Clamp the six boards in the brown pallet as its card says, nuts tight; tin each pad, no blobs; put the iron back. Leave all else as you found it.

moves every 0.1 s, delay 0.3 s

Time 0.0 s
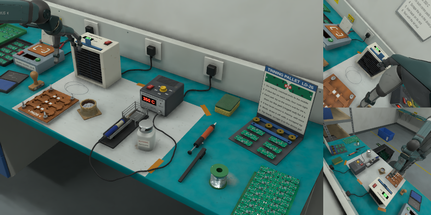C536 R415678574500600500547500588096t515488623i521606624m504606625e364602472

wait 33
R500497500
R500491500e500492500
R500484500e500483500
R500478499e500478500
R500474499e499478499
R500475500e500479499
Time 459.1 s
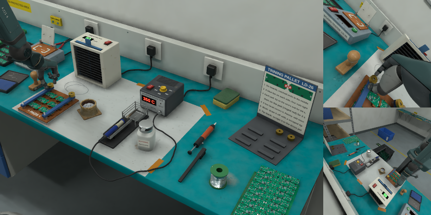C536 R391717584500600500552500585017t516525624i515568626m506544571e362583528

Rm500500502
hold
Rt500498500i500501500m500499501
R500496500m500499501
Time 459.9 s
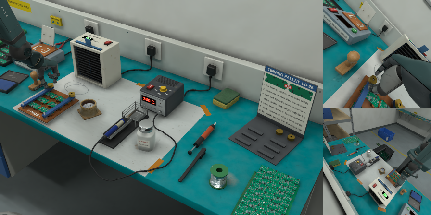C536 R391715584500600501552499585019t515523624i515570626m506543574e361582527

R514454496500504500500
R525459493501508501500
R538471489502513502500
R547484486503516503500
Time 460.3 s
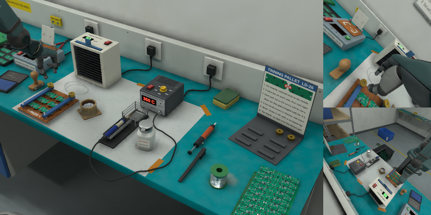C536 R395699583500600501555499584019t515523624i515570626m506543574e355574514

R551493484503517503500
R553498483504518502500
R555499482504518502500
R554499482504517502500
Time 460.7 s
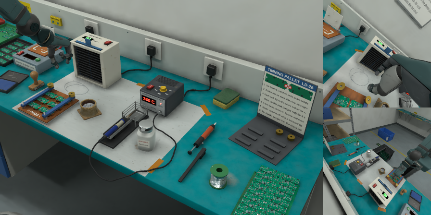C536 R413690578497600505572499569019t515523624i515570626m506543574e357573509

R554498482504516501500
R554499482504516501500
R554500482505515501500
R554499482505515501500
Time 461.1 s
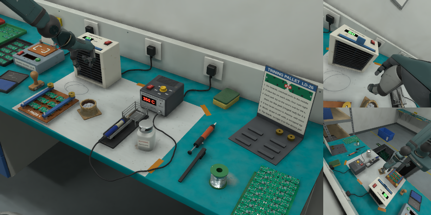C536 R436689571496599512588498548019t515523624i515570626m506543574e366576509

R554499482505514501500
R553499482505513500500
R553499482505513500500
R553499482505513501500
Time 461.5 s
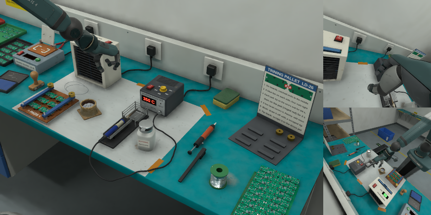C536 R459689565497598520596498527019t515523624i515570626m506543574e376581509

R553499482505513501500
R552499482505512500500
R552498482505511500500
R552498482505511500500
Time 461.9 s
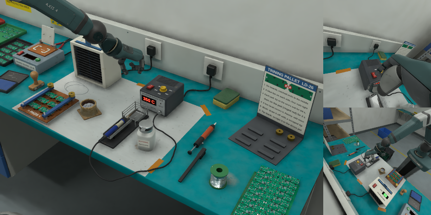C536 R481688558499596527600498508019t515523624i515570626m506543574e387588509

R552499483505511499500
R551500483505511499500
R550502483505510500500
R546512485504508500500
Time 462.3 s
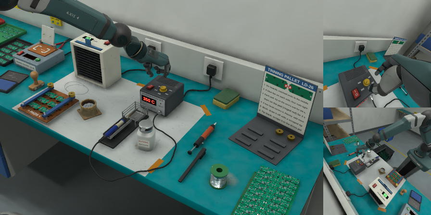C536 R504687552504594534600499491019t515523624i515570626m506543574e399598508

R540524487503507499500
R528528491502504499500
R516525495501502499500
R507515498
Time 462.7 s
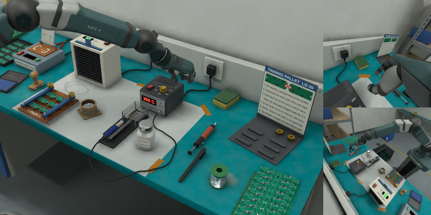C536 R524692546508592539598501478019t515523624i515570626m506543574e411615506

hold
R500501499
hold
R500500500
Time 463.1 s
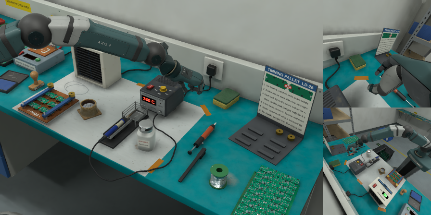C536 R529699544510591540597500476019t515523624i515570626m506543574e414623506

hold
hold
B505500497
B516500491
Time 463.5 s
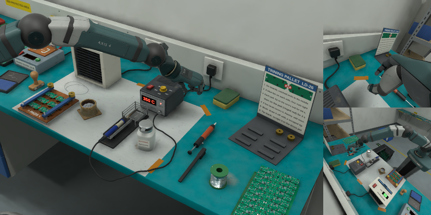C536 R529699544510591540597500476019t515523624i515570626m506543574e414623506

B528500483
B539499477
R501501499 B548499471
B556498468
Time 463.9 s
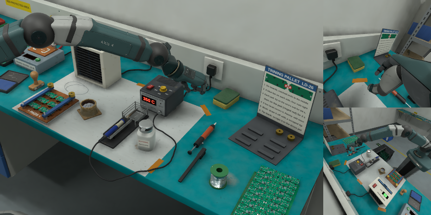C536 R535699543511591539597500474019t515523624i515570626m506543574e420623508

B561498466
B564498465
B564498464
B562498464
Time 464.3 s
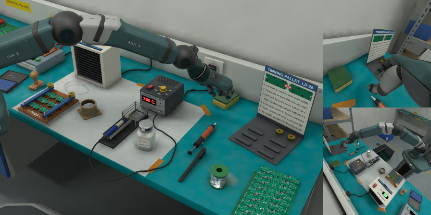C536 R560699535514591538593500464019t515523624i515570626m506543574e442623511

B558498467
B552498471
B543499476
B533499483
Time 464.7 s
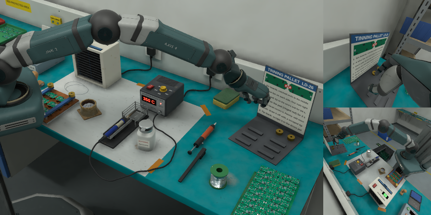C536 R588699524518591536589500455019t515523624i515570626m506543574e468623513

R498498501 B522499488
B510500495
R499499500
hold
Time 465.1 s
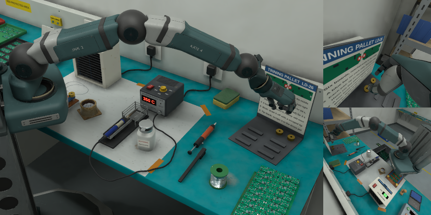C536 R603699517520591535586500449019t515523624i515570626m506543574e482623513

hold
hold
hold
hold
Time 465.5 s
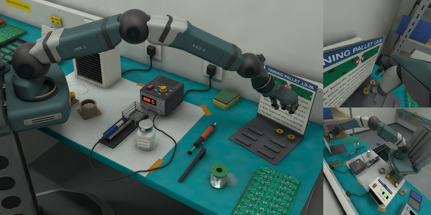C536 R603699518520591535586500450019t515523624i515570626m506543574e483623514

hold
hold
R500509499499499501500
R500519499497497501500
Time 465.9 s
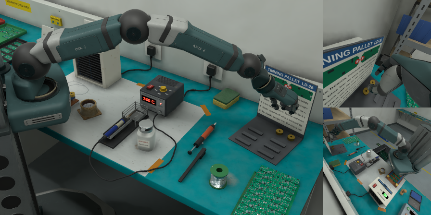C536 R603699518520591535586500449019t515523624i515570626m506543574e483623514

R501529499496496502500
R501532498496495502500
R501528498496496502500
R501520499497497501500
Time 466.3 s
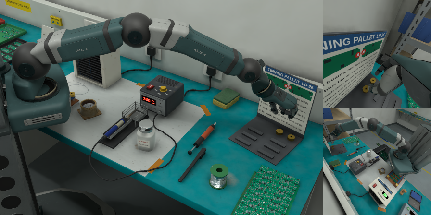C536 R604706517517593533588500453019t515523624i515570626m506543574e484628513

R500510500
R500503500
hold
hold
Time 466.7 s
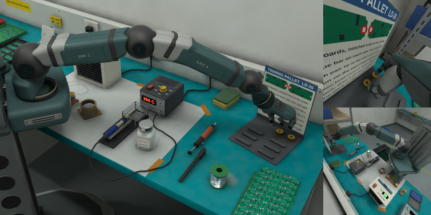C536 R604716516514595529590500457019t515523624i515570626m506543574e486635513

R501506504500499501500
R503512508
R503515508500499500500
R502513505
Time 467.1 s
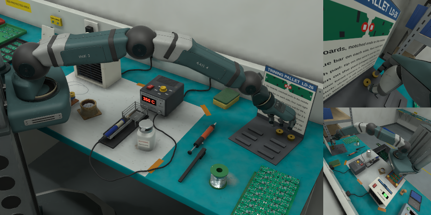C536 R604716517514595529591500457019t515523624i515570626m506543574e487636514

R501512502
R500510500
R500506500
hold
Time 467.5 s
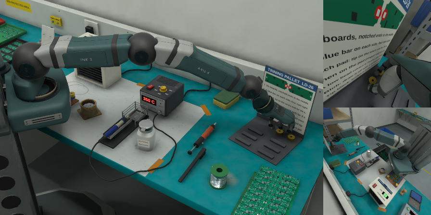C536 R605722520513595530591500458019t515523624i515570626m506543574e488642515

R500500500
Rt500505500i500494500
hold
Ri500494500
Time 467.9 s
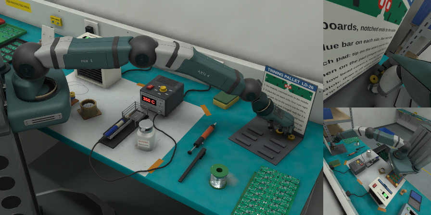C536 R605724520513595530591500458019t515523624i515570626m506543574e488643515

Rt500504500i501494500
Rt500499500i500498499
Rt500503499i501495498m500500499
Rt500506499i500493498m500500497
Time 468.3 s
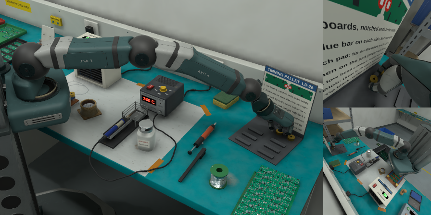C536 R605724519513595530591500458012t515527624i515565626m506543574e488643515

hold
Rt501507499m500500497
Rt501508498i501493498m500500497
Rm500500497
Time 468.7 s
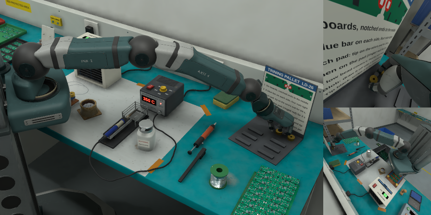C536 R605724519513595530591500458011t515527624i515563625m507543572e488643515

Rt501508498i501492498m500500497
R500499500t501508498m500500497
R499490499m500500497
R498480498
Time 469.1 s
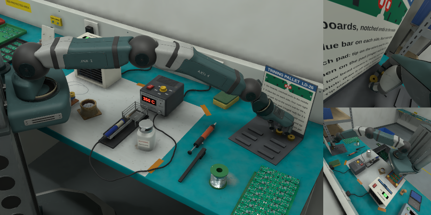C536 R605724519513595530591500458010t515528624i515563625m507544569e488643515

R494471492500501500500m500500497
R489466485500502500500
R478463487
R467465494500501501500m500501498
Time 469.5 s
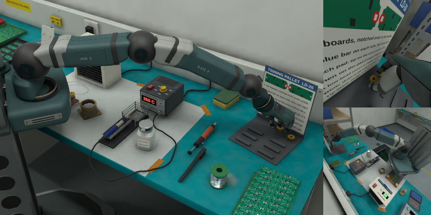C536 R604716518514595529591500458010t515528624i515563626m507544566e486636514

R458475505500500501500
R453486515500498501500
R451492520500497501500
R451493522500496501500
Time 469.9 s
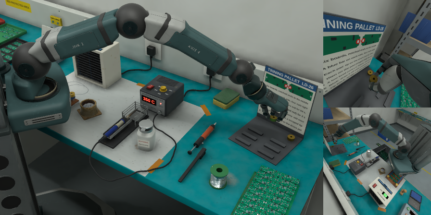C536 R590702515514595529590500456011t515528624i515563626m507544563e478612513

R450493523500496501500
R450493524500496501500
R451493524500496501500
R451493523500495501500
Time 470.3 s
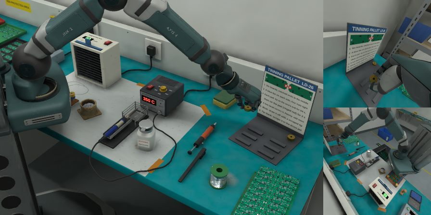C536 R569699524513595530592500460011t515528624i515563626m507545563e466595516

R451492524500495501500
R451492524500495501500
R451493524500494501500
R451493524500494500500
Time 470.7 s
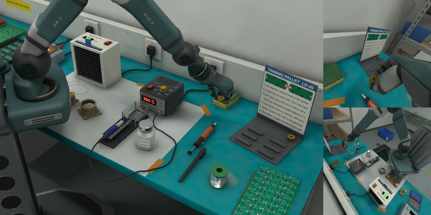C536 R547695533511595530594500466011t515528624i515563626m507545563e452583519

R451493525500494500500
R451493525500493501500
R453493524500493501500
R454493523500492501500
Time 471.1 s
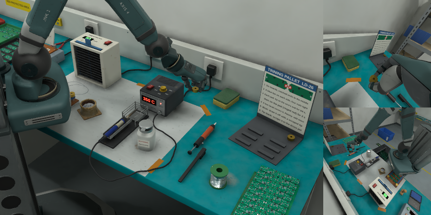C536 R525692542509595531597499475011t515528624i515563626m507545563e438575522

R463494519500493501500
R473496515500495501500
R486498510
R495499505
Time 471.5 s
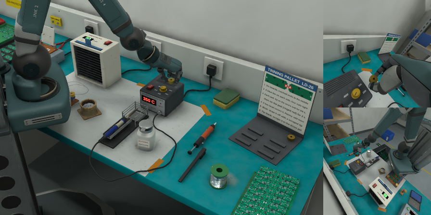C536 R506689550505595532599499485011t515528624i515563626m507545563e423570522

hold
hold
R500500501500500500500
hold
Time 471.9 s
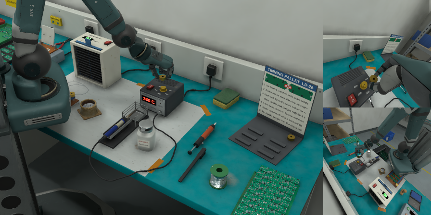C536 R503689552504595532599500487011t515528624i515563626m507545563e420569521

hold
B494500502
B486500506
B476500510
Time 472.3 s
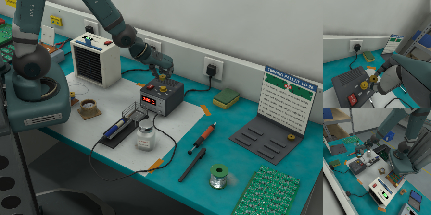C536 R502689553504595532599500487011t515528624i515563626m507545563e421569521

B467500514
B459499517
B452499521
B445499521
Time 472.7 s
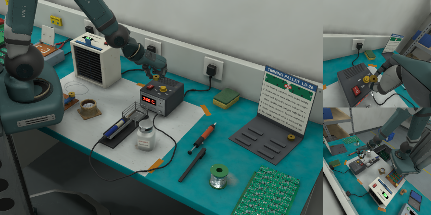C536 R493689552503595532599501489011t515528624i515563626m507545563e411569519

B440499523
B436498525
B433498526
B432498525
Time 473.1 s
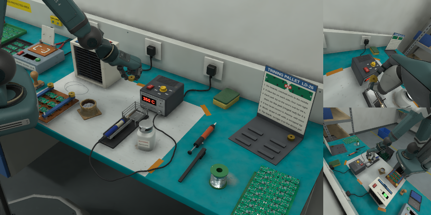C536 R468689550501595532600500496011t515528624i515563626m507545563e389569512

B432498525
R501500501 B433498526
B436498524
B439499522
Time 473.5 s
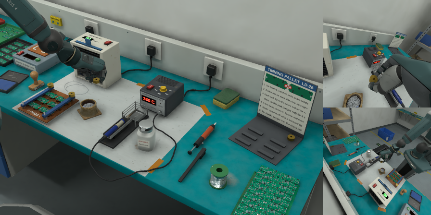C536 R437689546498595532600500504011t515528624i515563626m507545563e361569501

B444499520
B451499520
B458499517
R501501500 B466499513
